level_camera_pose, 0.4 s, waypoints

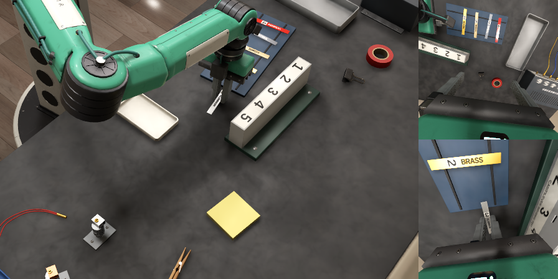R 71 1047 892, -8 98 -15, 87 0 -49, 11. L 309 814 1038, 0 100 0, 52 0 85, 110. Camera 1061, 4 81 59, 100 -4 0
R518762473492598485587500451011 L577704509500600500552500585110

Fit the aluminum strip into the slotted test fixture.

R518759473492598484589500455000
